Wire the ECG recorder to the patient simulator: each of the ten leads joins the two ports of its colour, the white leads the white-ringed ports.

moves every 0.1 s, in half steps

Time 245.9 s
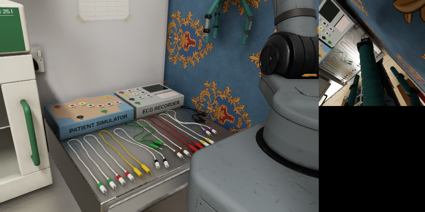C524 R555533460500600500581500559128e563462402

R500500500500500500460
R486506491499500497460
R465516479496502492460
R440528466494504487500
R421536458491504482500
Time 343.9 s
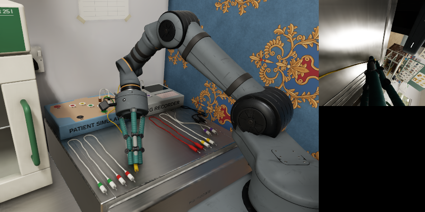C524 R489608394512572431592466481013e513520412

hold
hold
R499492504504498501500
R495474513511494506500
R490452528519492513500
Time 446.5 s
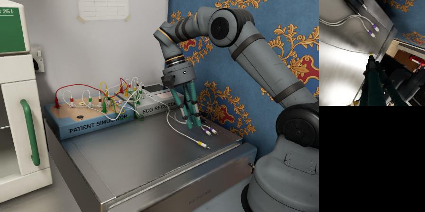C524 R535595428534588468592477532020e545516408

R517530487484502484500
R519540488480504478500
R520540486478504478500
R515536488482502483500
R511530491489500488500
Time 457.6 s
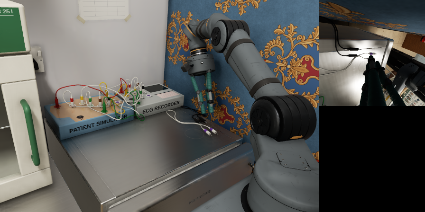C524 R552594455520588457597477497020e552525430

hold
R500502500500500500500
hold
hold
hold
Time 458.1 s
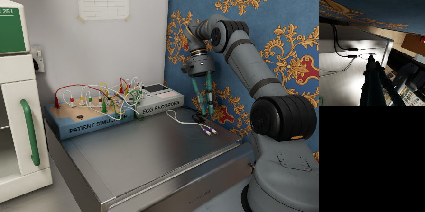C524 R552595455520588457597476497020e552525430

R507514492491500495500
R513530481480500491500
R512538479472500488500
R512540479471500486500
R508538482479500488500
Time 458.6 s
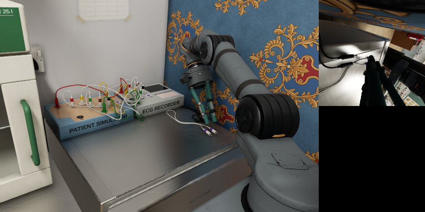C524 R555604450527575440595468502020e546536437

R506532487486500493500
R507522492493500495500
R503516497
R500508500
hold
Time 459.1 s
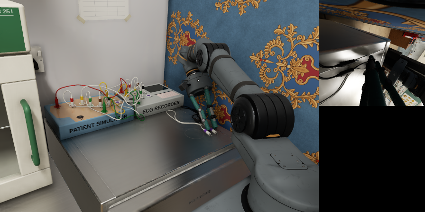C524 R556608449529572437594465504020e544543439

hold
R500508500500500500490
R500506500500500500490
R500506500498500499490
R504504501500500500485
R504504501500500500500
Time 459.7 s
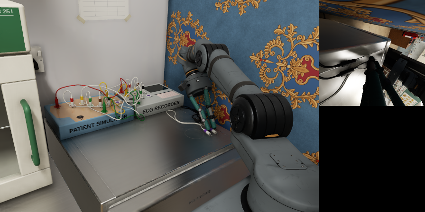C524 R555608449529572437594466504013e544543439

hold
hold
hold
R499496504506500502500
R495480509514502503500
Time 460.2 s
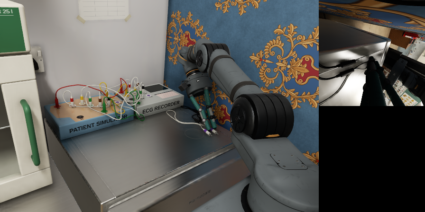C524 R555608449529572437594466503012e545542439

R485462514523504506500e524438474
R472452520531506509500e528436463
R464448526535508510500e522438461
R458448530534508512500
R450450534534506512500
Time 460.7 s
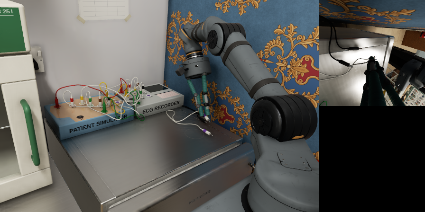C524 R547595455520589459596473490012e550525429

R449454537535506510500
R446456539535506510500
R444460540535506510500
R443464542535506510500
R441466541535506510500
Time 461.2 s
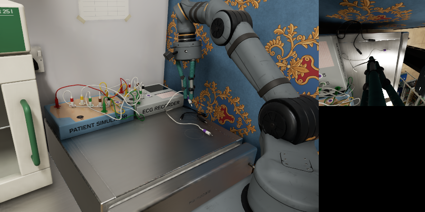C524 R533584465511599490597487477012e549518420

R441468543535506510500e492498474
R441472543535506510500e491506476
R440476545537506511500
R437478546537506511500
R437484546537506511500
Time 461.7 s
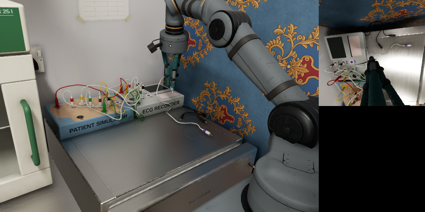C524 R516576477503597522595504470012e545518414

R434492549537506511500
R437502548537506511500
R440512545537506511500e484550478
R452522536537506511500
R465530528537506509500
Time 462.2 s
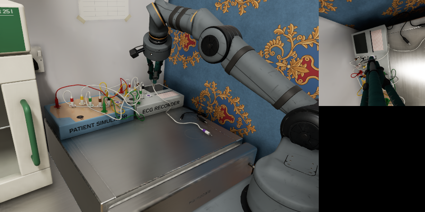C524 R500577489497585553592523468012e540528408

R478532520535504508500
R488532511531504509500
R495528507523504506500
R499522504
R500516500502500501500
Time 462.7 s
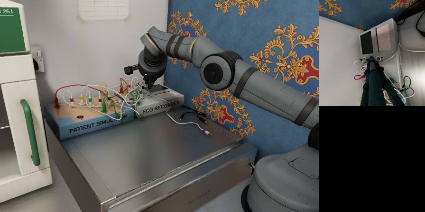C524 R496584492495570572589536471012e542542399

R500510500
hold
hold
hold
hold
R501508498502500501500
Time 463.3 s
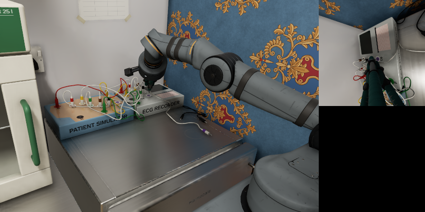C524 R496585492495570572589536471012e542543399

R499516497504500501500
R498514499
R498514499502500501500
R502514501
R502512501
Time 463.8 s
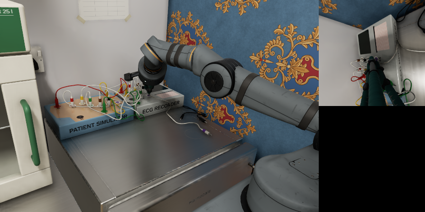C524 R496589492494567574588538473012e542546397

hold
hold
hold
R500516500
R501526498
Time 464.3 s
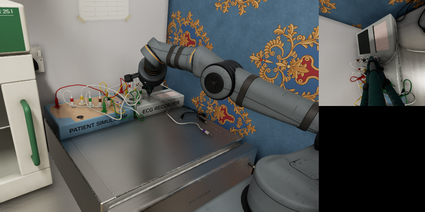C524 R496590492494567574588538473012e542547398

R499530497
R499528497496500499500
R500530500
R502530501
R501528503
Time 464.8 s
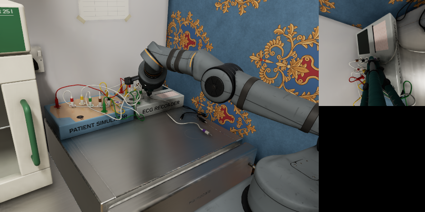C524 R496592492494566575588538474012e542549397

R499524502
R500510500
R501500498
R501498498
hold
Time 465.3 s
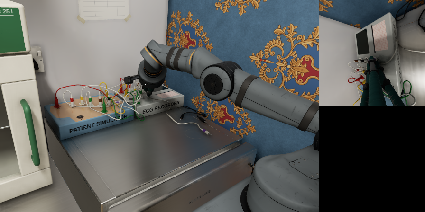C524 R496592492494568573589537472012e542548398

hold
R501498498500500500510
R501498498500500500507
hold
hold
R500492494498500499500
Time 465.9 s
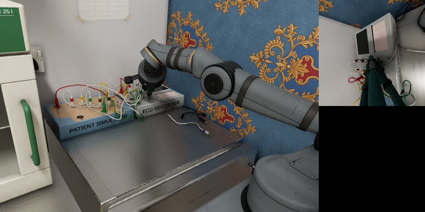C524 R496592492494568573589537472019e542548398

R502478482496498499500
R509462469489496496500
R516456461475496493500
R522454455465494490500e506426519
R532458450463492489500
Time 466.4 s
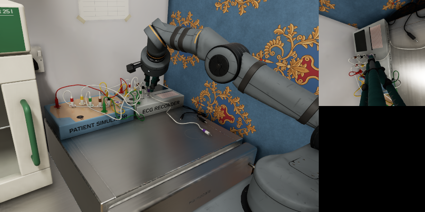C524 R499582483495579561591529471019e544534398

R544462447463492491500
R552470446463492491500
R559482451463492489500
R567492453462492489500
R570502457462492489500
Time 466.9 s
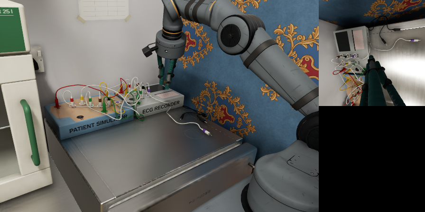C524 R514575469499595531595511472019e551518402

R571510461463492489500
R572520464463492489500
R573526466462492489500
R570532469462492489500
R565538472463492489500e506514544
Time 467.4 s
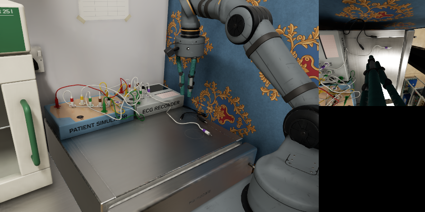C524 R533580460506600498598494479019e556515411

R559542472463492489500e501524547
R549544475463492489500
R538542481463492489500
R527538484464492488500
R515530486470492490500
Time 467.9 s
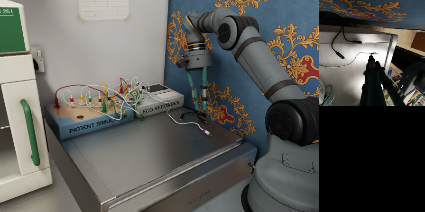C524 R545591453516592465598480492019e553522424

R507522492481494493500
R505512493491498497500
R503506497
hold
R500502500
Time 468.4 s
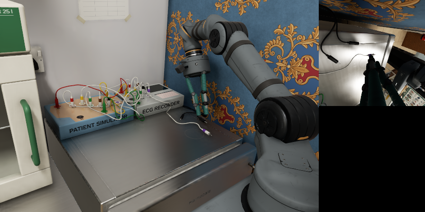C524 R546595452519588457597477496019e550526429

hold
hold
R503514491491494495500
R504530482481488489500
R503538480476486485500
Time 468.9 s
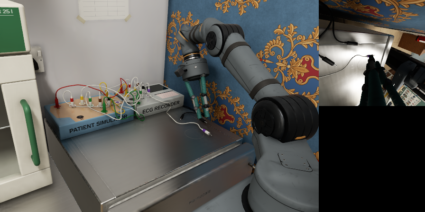C524 R547598450525584452596473502019e547529431

R505538480476486485500
R507536481479488488500
R505532487484492490500
R500524494
R499518497499498497500
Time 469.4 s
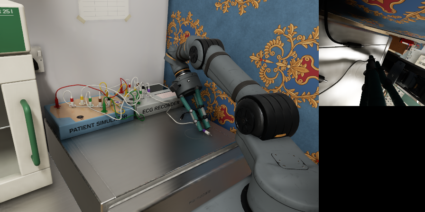C524 R548607446537572441593465516019e538540436

hold
R503508499
hold
hold
R503508499500500500490
R503508499498500499490
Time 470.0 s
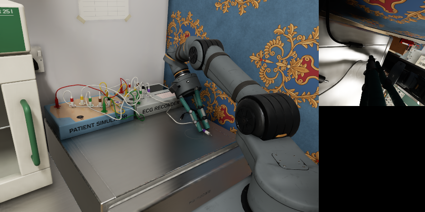C524 R548608446537572442592465516019e538540435

R503508499498500499490
R504506499500500500484
hold
hold
hold
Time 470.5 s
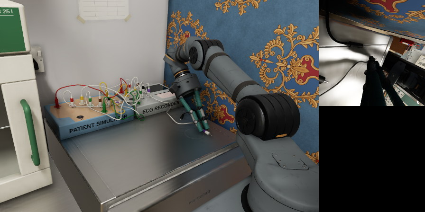C524 R547608446537572441593466516013e538540435

hold
R501496503503498503500
R497484503507494511500
R488468504512492519500
R478458507517490525500e536448464
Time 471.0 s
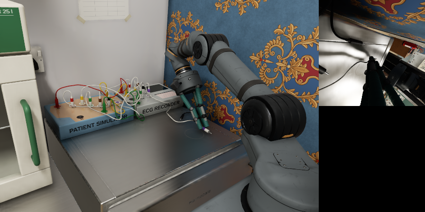C524 R546605446534577446594472518012e541533432

R471454511520488528500e535448461
R463452515519488530500
R456450517519488530500
R452450517520488528500
R449452518520488528500
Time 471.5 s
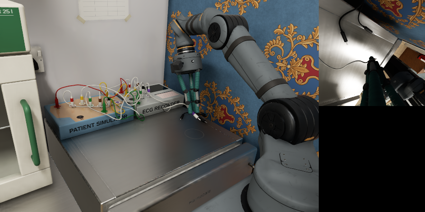C524 R536591450516593467596493527012e548520422

R447454520519488530500
R442454522519488530500
R439454523520488528500
R435456524520488528500
R433458523519488530500
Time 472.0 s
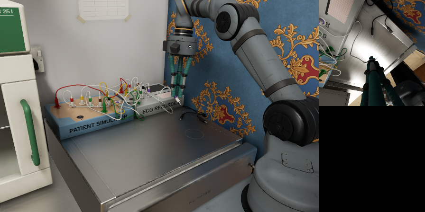C524 R518577457491599487591514540012e551513415

R428460524519488530500e506500489
R423460526521486531500e503506492
R418464529521486531500
R414470529519488530500
R409478532519488530500
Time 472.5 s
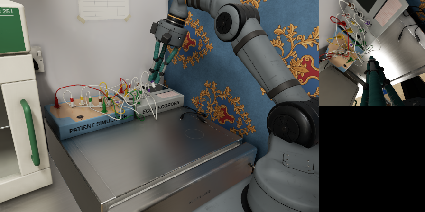C524 R498568464468595501580527553012e549514414

R403486534521488531500
R403504534521488531500
R407528531522488529500e493558502
R423550526522490529500e506570496
R449566518520490528500
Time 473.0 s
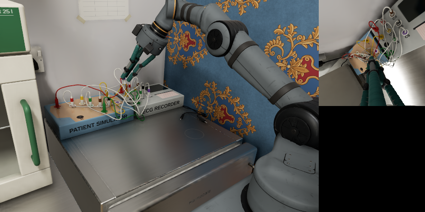C524 R473572472444582513565534568012e546526415

R473566512516490527500
R487556506513492524500
R495542502509494516500
R500530500
R502518501
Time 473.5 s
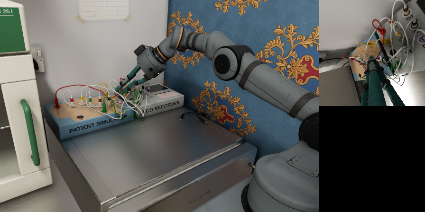C524 R469584474430569517554536576013e552540412

R500510500500500500500
hold
hold
R502502501
hold
